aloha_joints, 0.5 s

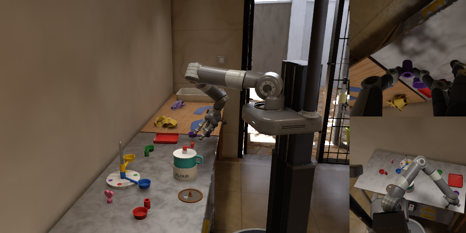R joints 32 81 -59 108 -44 -68 10, 206 -570 74, 22 -31 -93, 81 59 0, 20, tips 0 -24 176, 30 110 168, 0 19 178, -30 111 168. Torso joints 918. Base. Camera 708 1321 802, -13 -94 -30, -99 15 -2
[0.566, 1.419, -1.023, 1.889, -0.761, -1.190, 0.175, 0.13, 0.000, -0.024, 0.176, 0.030, 0.110, 0.168, 0.000, 0.019, 0.178, -0.030, 0.111, 0.168, 0.918, 0.000, 0.000, 0.000]

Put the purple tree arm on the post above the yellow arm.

[0.298, 1.231, -1.138, 2.072, -0.913, -1.198, 0.251, 0.03, 0.000, -0.010, 0.171, 0.030, 0.094, 0.176, 0.000, -0.002, 0.169, -0.030, 0.100, 0.175, 0.912, 0.000, 0.000, 0.000]
